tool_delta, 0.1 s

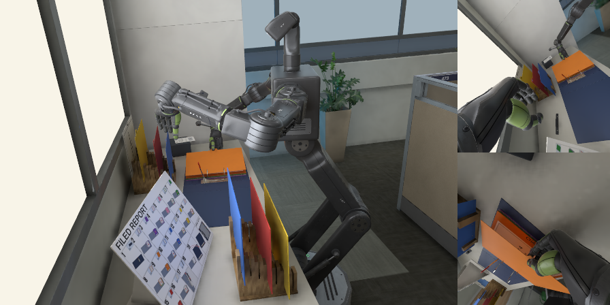R -134 708 1763, 3 7 -100, -11 99 7, 0, tips 15 40 124, 21 51 125, 3 49 123, -13 48 122, -27 49 109. L -212 383 1142, -7 97 24, 26 25 -93, 29, tips 15 -25 124, 21 -69 125, 4 -69 125, -12 -70 122, -27 -72 109. Base. Camera 775, -3 38 92, 100 7 0

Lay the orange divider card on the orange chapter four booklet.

R499509500486498500501t498535481i497477487m502489493r501497499l500500500 L500500500500500500499t500500500i500501500m500500500r500499500l500500500 B500500500
